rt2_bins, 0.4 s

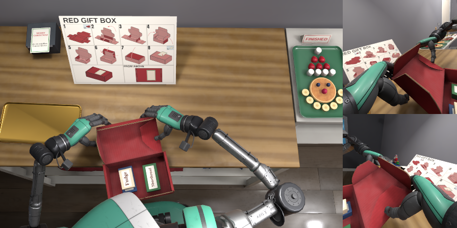R 444 -106 991, -1 58 -81, 73 56 39, 66, tips 32 5 123, 18 93 124, 4 80 125, -12 79 121, -27 81 109. L 444 69 993, 2 -59 -81, -74 54 -41, 60, tips 15 -9 124, 21 -86 125, 4 -82 125, -13 -82 122, -27 -85 110. Base. Camera 101 -121 2164, 31 -5 -95, -15 -99 0

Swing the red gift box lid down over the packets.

0 128 128 128 128 129 128 142 130 139 125 128 122 127 128 125 127 128 128 128 128 128 128 128 128 127 128 128 128 108 130 131 128 128 129 128 128 128 128 128 126 128 128 127 128 128 128 128
